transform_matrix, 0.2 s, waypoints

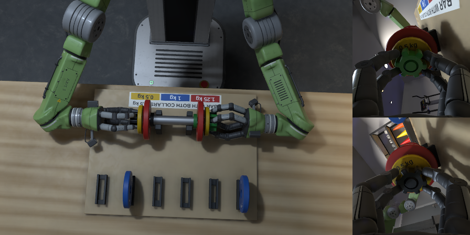R 486 -127 87, -1 100 0, -41 0 -91, 40, tips 18 -29 146, 18 27 145, -18 29 146, -18 -27 146. L 482 124 87, 0 -100 0, 41 0 -91, 40, tips 18 28 145, 18 -28 146, -18 -28 145, -18 28 146. Base. Camera 768 19 1327, -23 -1 -97, -4 100 0
right matrix: 0.913 -0.409 -0.009 0.486 0.010 0.000 1.000 -0.127 -0.409 -0.913 0.004 0.087; gripper: 0.040; thumb: 0.018 -0.029 0.146; index: 0.018 0.027 0.145; middle: -0.018 0.029 0.146; ring: -0.018 -0.027 0.146
left matrix: -0.913 0.408 0.000 0.482 0.001 0.004 -1.000 0.124 -0.408 -0.913 -0.004 0.087; gripper: 0.040; thumb: 0.018 0.028 0.145; index: 0.018 -0.028 0.146; middle: -0.018 -0.028 0.145; ring: -0.018 0.028 0.146
base: 0.000 0.000 0.000

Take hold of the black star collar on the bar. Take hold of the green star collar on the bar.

right matrix: 0.999 0.032 -0.012 0.485 0.012 0.011 1.000 -0.127 0.032 -0.999 0.011 0.088; gripper: 0.059; thumb: 0.019 -0.037 0.147; index: 0.018 0.037 0.146; middle: -0.018 0.036 0.146; ring: -0.018 -0.037 0.147
left matrix: -0.999 -0.034 0.001 0.482 -0.001 -0.007 -1.000 0.123 0.034 -0.999 0.007 0.088; gripper: 0.056; thumb: 0.018 0.036 0.146; index: 0.018 -0.036 0.146; middle: -0.018 -0.037 0.146; ring: -0.018 0.036 0.146
